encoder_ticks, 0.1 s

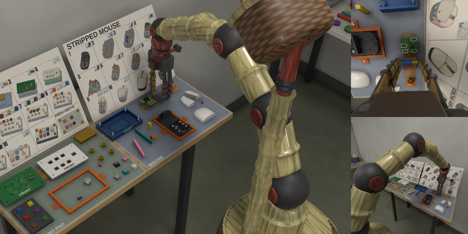R joints 3 32 20 69 0 59 -103, 732 -38 33, 0 0 -100, 99 17 0, 58. Torso joints 46. Base. Camera -556 874 1327, 59 -46 -67, -57 -82 6
2083,2413,2274,2832,2046,2717,881,58,46,0,0,2048

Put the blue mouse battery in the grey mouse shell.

2083,2413,2274,2832,2046,2717,881,44,46,0,0,2048
